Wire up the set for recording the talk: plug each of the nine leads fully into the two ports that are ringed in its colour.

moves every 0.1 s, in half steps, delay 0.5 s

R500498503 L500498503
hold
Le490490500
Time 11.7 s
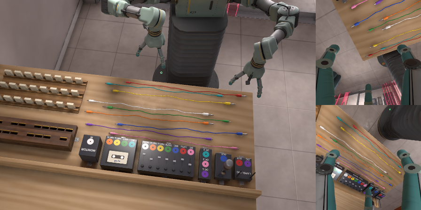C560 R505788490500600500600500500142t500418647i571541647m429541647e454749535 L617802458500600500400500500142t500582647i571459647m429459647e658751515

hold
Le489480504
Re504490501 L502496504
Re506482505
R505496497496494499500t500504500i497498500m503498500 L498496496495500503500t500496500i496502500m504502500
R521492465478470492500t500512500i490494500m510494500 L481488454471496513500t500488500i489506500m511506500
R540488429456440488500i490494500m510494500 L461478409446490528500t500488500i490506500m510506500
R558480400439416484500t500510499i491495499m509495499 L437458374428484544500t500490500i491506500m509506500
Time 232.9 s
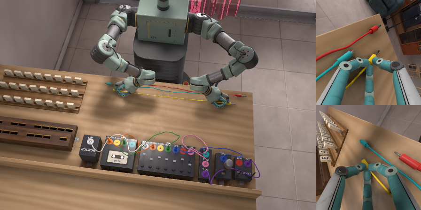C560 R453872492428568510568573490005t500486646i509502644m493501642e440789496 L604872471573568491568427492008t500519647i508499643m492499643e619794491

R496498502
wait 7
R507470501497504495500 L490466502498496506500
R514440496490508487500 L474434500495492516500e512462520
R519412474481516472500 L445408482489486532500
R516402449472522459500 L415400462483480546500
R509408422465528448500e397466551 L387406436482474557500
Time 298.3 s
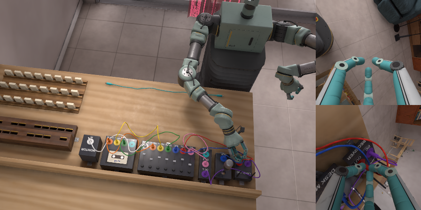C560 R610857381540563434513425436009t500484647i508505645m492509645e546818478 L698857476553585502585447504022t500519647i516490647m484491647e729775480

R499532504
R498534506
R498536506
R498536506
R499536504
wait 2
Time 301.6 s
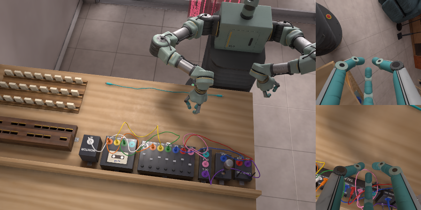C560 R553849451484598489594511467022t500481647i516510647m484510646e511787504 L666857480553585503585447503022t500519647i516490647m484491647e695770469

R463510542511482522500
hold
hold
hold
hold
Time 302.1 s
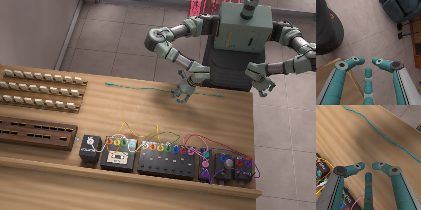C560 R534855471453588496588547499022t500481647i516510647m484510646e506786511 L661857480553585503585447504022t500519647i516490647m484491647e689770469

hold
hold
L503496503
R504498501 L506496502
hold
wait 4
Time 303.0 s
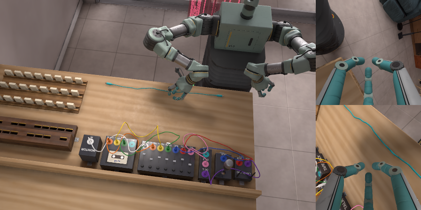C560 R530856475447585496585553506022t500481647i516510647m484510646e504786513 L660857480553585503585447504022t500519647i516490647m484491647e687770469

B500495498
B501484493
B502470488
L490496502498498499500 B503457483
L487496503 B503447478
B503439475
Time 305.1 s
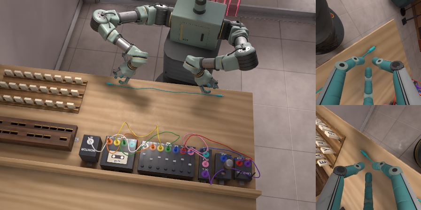C560 R455857503448585506584553491022t500481647i516510647m484510646e437785544 L583857486553585493584447490022t500519647i516490647m484491647e610770469

hold
hold
R489508501501504511500 L513510500499500489500
R475522503502510523500 L524524499498500477500
R459538503505514535500 L537540499496502466500
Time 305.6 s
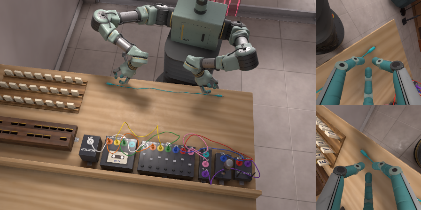C560 R455857503447585506584553491022t500481647i516510647m484510646e437786544 L584857486553585493584447490022t500519647i516490647m484491647e609770469

R451546504507516539500 L544550497496502461500
R453550503505514535500 L544554497496502466500
R459550506504510527500 L538554497497500475500
R472546506500506516500 L528548500499500486500
R482540506 L520540501
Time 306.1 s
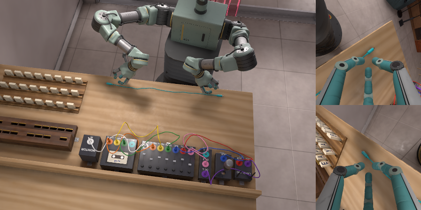C560 R453858503442581508581558489022t500481647i516510647m484510646e437786543 L586859485558581493581442490022t500519647i516490647m484491647e607770469

R489530504 L514530501
R495524503 L510522500
L507514501
hold
hold
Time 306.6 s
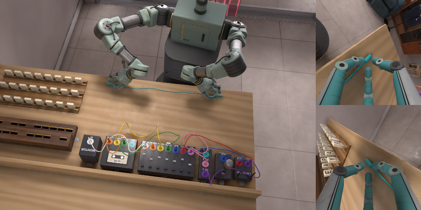C560 R445867504429569515568572486022t500481647i516510647m484510646e441790534 L593868484572569491568428491022t500519647i516490647m484491647e596778468

Lm499496501
Ri501503501m500502501 Li501495501
Ri501504501m499503502 Li502495502m499495502
Lt500497500i481508490m519508490
Rm499504502 Li480509489m520509489
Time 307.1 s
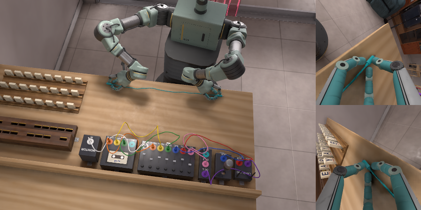C560 R443872504428568515566573485020t500481647i516507646m484508646e440793533 L594872484572568490568427491019t500519647i515494645m485494646e595782466

R500502503i501505502 Li483508490
Ri500506502m498505502 Li488503493m512503493
Rm498506502 Lt500499500i489500494m511500494
Ri500507502 Lt500498500i489500495
Lm511500495
Ri501507501m497507501 Lt500497500
Ri501508501 Lt500498499
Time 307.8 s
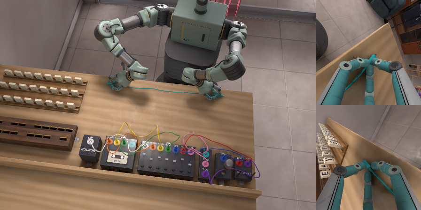C560 R443872504428568515566573485019t500481647i516507646m485507646e440793534 L595873484572568491568427491005t500516647i508500642m493500642e596783466

Rm497507501
Ri501508502m497507502
Ri501509502m497508502
hold
hold
hold
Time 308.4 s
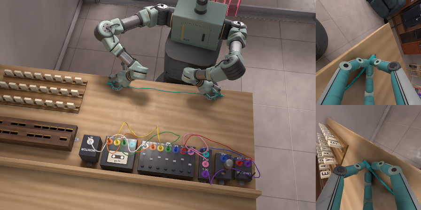C560 R443872504428568515566573485019t500481647i516507646m485507646e440793534 L595873484572568491568427491004t500514647i507499642m492499642e596783466

Rm497508503
Ri502510503 L497498500
hold
Rm497509503
Ri502510502m496509502
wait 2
Rt500503500i483491492m517490492
Ri482490491m519489490
Ri485491492m516490491
Ri489496494m511496494
Ri488498495
Rm512497495
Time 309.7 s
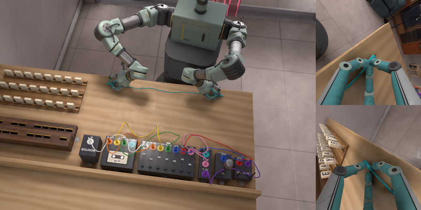C560 R443871504428568515566573485020t500481647i516508646m485509646e440793534 L594873484572568491568427491004t500514646i507499642m492499642e595783466

Ri487497494m512497494
Ri487496493
Rm512498494
hold
hold
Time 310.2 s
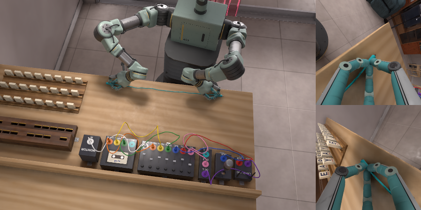C560 R443872504429568515567573485005t500484647i508501643m492501643e440794534 L594872484572568491568427491004t500514646i507499642m493499642e595783466

R511468499494508498500 L496476502496496505500e514484501
R521440494484516495500 L490450500493492512500
R530416476472528490500e511440512 L482426488487486523500
R538412456460536486500e512444510 L480416468482480532500
R541422433453544482500e517456501 L479422444477474541500
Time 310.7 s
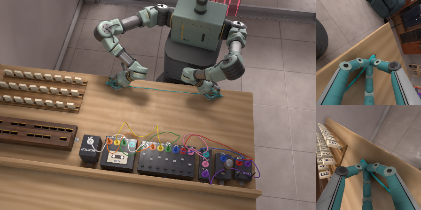C560 R443872504429568515567573485005t500484647i507500643m492500643e440794534 L594872484572568491568427491003t500514646i507499642m493499642e595783466

R544434417448550478500e519468492 L479432421475468547500
R543444406445552479500 L483442406474466551500
R544448402445552479500 L485448401474464551500
R544450402445552479500 L487450399473464553500
R543450403444552477500 L487450399471464551500
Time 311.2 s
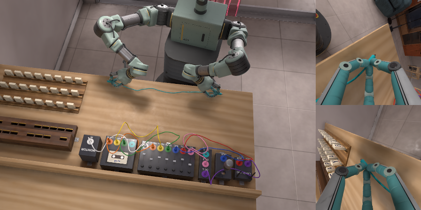C560 R446863501433573515567568469005t500484647i507499643m492500643e442786535 L591864483566574491574433499003t500514646i507499642m493499642e602774468

R544450404444552477500 L487450399471466551500
R541450405442552479500 L485450401471466551500
R543452403442552479500 L485452401471466551500
R543452403442552479500 L484454402470464553500
R544452404442552479500 L484454402470464553500
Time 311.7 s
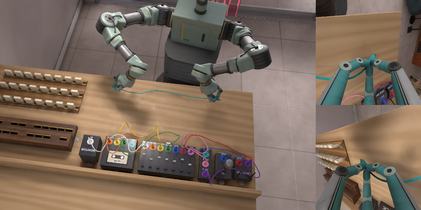C560 R454852483448585507556540428005t500484647i507499643m492500643e446780533 L586853466541591490589463526003t500514646i507499642m493499642e625767471

R544452404444552477500 L484454402470464553500
R543452406444552477500 L484452402471466551500
R543452406444552477500 L484454402471466551500
R543452406442552479500 L483454401471466551500
R544454404442552479500 L483456401471466551500
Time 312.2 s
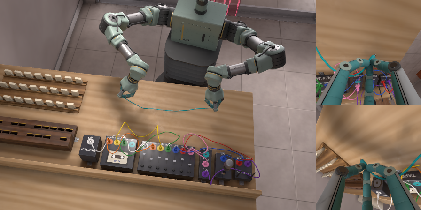C560 R463843463459591489528501404005t500484647i507499643m492500643e451777529 L582844446511597479586501551003t500514646i507499642m493499642e642770473

R543454403442552479500 L482462395472468550500
R542458400445550479500 L481474387476470545500
R534472388451544481500 L481498384481478533500
R524492375459536484500 L483520388487486523500
R510524377472524490500 L486544403
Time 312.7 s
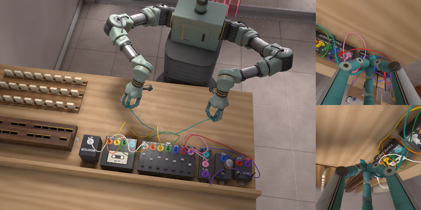C560 R471835443465588469491463407005t500484647i507499643m492500643e457774523 L577836425485591461565539565003t500514646i507499642m493499642e652776473

R500550392 L488560423
R493574422 L492572450
R492588452 L494578472
R493588477 L496574489
R496578492 L498564496
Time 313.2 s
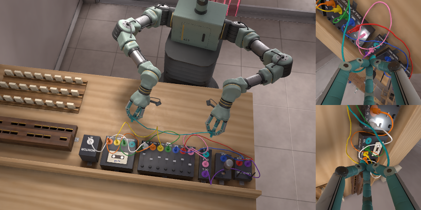C560 R477828424462579452460440431005t500484647i507499643m492500643e469775514 L573831405471578445539562568003t500514646i507499642m493499642e652785470

R498554499 L500542500
hold
L500506503
hold
hold
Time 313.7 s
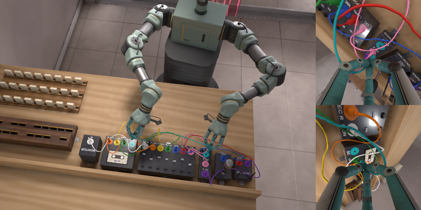C560 R477841405461576448453435440005t500484647i507499643m492500643e477789503 L571846392469576443536565567003t500514646i507499642m493499642e648794465

hold
hold
R497498503 L497496503
R495498506 L496496505
hold
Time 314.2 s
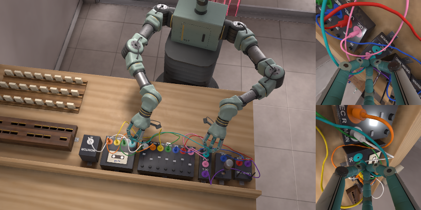C560 R477848405461576448453435440005t500484647i507499643m492500643e477793502 L571852391469576443536565567003t500514646i507499642m493499642e648798465

R496496505
hold
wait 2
R496502505496500499500 L496498505502500501500
R492506507493498499500 L493500505
R492512507 L492506507503500503500
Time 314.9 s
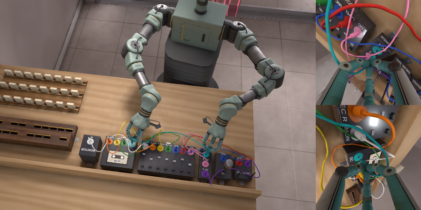C560 R477848405461576448454435440005t500484647i507499643m492500643e477793502 L571852392469576443536565567003t500514646i507499642m493499642e647798464

R495516506 L494512508
R499516504 L496514505
R500512503 L500514503
R497508503 L501510498
R496504502 L501506498
R496506505 L502506501
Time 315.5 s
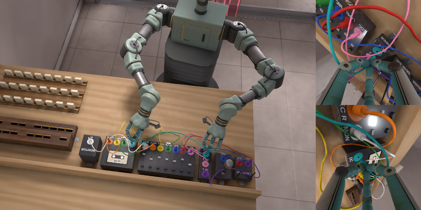C560 R476849405461575446454433441005t500484647i507499643m492500643e475793503 L570852392469576444536564568003t500514646i507499642m493499642e647798464

R501510506i487497493 L499508507
R502510507t500501499i486496492 L499508507
Rt500502499
Rt500501500
hold
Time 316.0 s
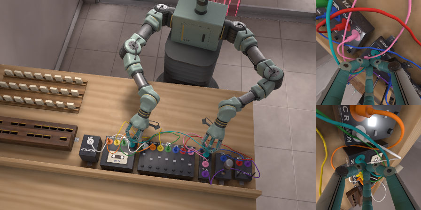C560 R476852405461574445454433442004t500484647i507499643m492500643e474795503 L570855392468577444535564568003t500514646i507499642m493499642e647799464

Rt500499500 Lt500502500
Lt500502501
R500508503 L499508504
R500512503 L501514506
R501518506 L501518506
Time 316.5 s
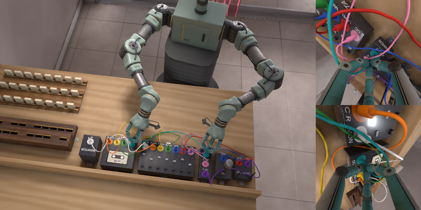C560 R476853406461574445454433442003t500485646i507499643m492500643e474796503 L570856392468576444535565568003t500513646i507498643m493498643e647800464

R501522506
R501526506 L499518504
R501528506 L499522504
R501530506 L501528506
R501532506 L501534506
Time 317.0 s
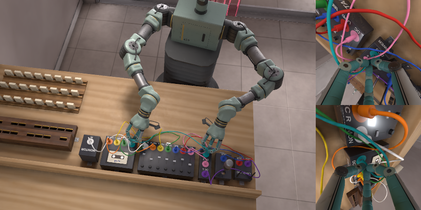C560 R476853406461574445454433442004t500484646i506500643m492500643e474796503 L570856392468576444535565568005t500515647i507498643m493497643e647800464

R499534504i486492491m512495493e507512495 L501534506
Ri486492491e507512495 L499528504
hold
Li489507493m511508493
Li489507493m511507493
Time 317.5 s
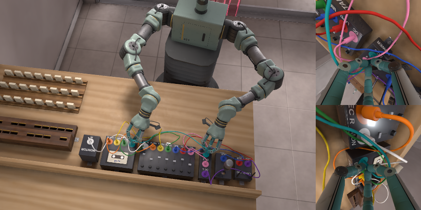C560 R476855406461573444454432443005t500484646i507503644m492503644e474797503 L571858393468576443535565567006t500515647i508496643m493495643e648801464

hold
R496526502t500497501i503501500m493503502 L497522500t500504499i510497503m490497503
R496514499t500488500i520510501m480509502 L497510497t500513500i520492504m479492504
R493498497t500481500i531516500m470515501 L495496493t500520500i530486503m469487503
R494474498t500479501i532517499m472515500 L495474496t500522501i525487501m475488501
R501466508t500479502i524514498m488507500 L498472506t500522502i510494500m490494500
R512458523t500482502i516509499 L505472517t500518501i500499500m500499500
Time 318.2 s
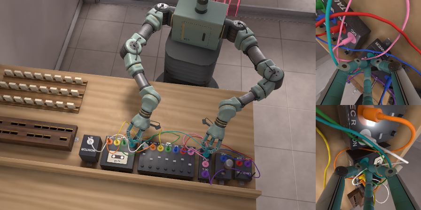C560 R477855406461573444455431443006t500484646i507505645m493506644e474797503 L571858393467575443534566567008t500515647i508493643m493493643e648802464

R516448534500498500500t500486501m501501501 L510468523t500514501
R511434556505492504500i502502500m502499500 L513458529
R500426580511482506500t500503500i498499501m502499500 L519444534500502497500t500500501e521464515
R479432612521468509500t500507500i495498502 L530432545502508491500t500493500
R458444634530454511500t500507500i494497502 L546430561504514483500t500492500
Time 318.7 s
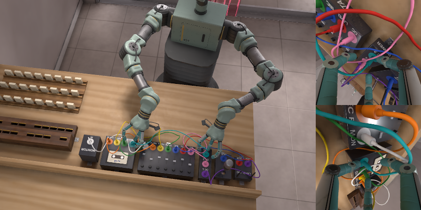C560 R476855406461574446454433442062t500467646i539522645m465519646e474796503 L570858392468577444535564568062t500533645i537480647m464480647e647801464

R443456650536446513500i491495501 L563434574510522472500
R436462654539442516500i492495501 L577440583512526463500
R437462657540440514500 L585444589514530457500
R437464657541440516500i497498500 L588446592515532456500
R437464657541438516500 L591448592515534456500
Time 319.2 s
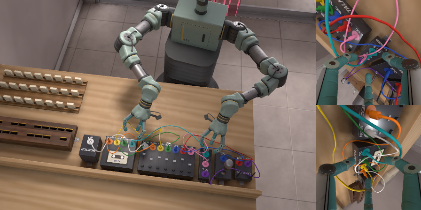C560 R478844416463576446460435436071t500458647i543525645m466519646e467785510 L573850397468577445537564568064t500544647i533481647m467481647e652796466

R438464656540440517500 L589450590515534456500
R441466648539442516500 L581454584516532459500
R446468636536446513500 L573458575515528463500
R455474613530456511500 L559466561511522470500
R464480589524466509500 L546474545509516476500
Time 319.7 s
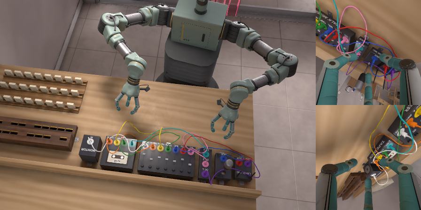C560 R467836446475585454495451413061t500462647i534519647m467519646e446779534 L588839412478586454560549563061t500538647i533481647m467481647e662786474

R477486556516478505500 L527484530505510484500
L516492515
hold
hold
hold
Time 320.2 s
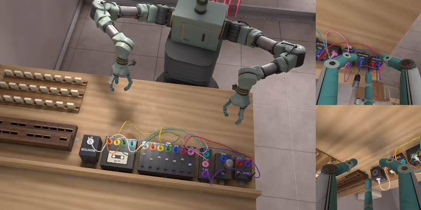C560 R457830474481593467532474409061t500462647i533519647m467519646e435778556 L604830428494593465582525551061t500538647i533481647m467481647e670779482

hold
L500496503
hold
R502498501 L503496503
hold
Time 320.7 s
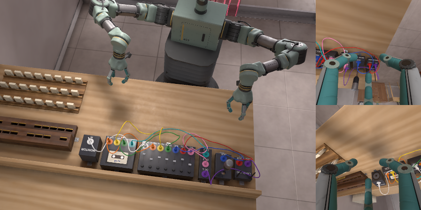C560 R454829481482594472542482411061t500462647i533519647m467519646e433779561 L608829431499594467586518548061t500538647i533481647m467481647e671778484

hold
hold
hold
hold
hold
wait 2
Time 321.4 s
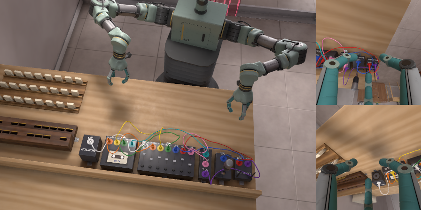C560 R454829481482594472542482411061t500462647i533519647m467519646e433779560 L608828431499594467586518548061t500538647i533481647m467481647e671777484

hold
hold
hold
hold
hold
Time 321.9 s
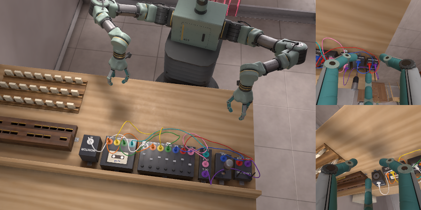C560 R454829481482594472542482411061t500462647i533519647m467519646e433779560 L608828431499594467586518548061t500538647i533481647m467481647e671777484

hold
hold
hold
hold
hold
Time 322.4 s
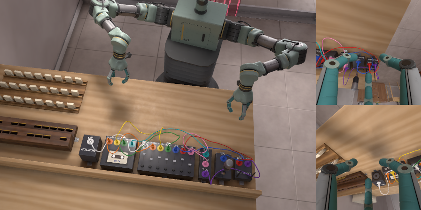C560 R454829481482594472542482411061t500462647i533519647m467519646e433779560 L608828431499594467586518548061t500538647i533481647m467481647e671777484

done
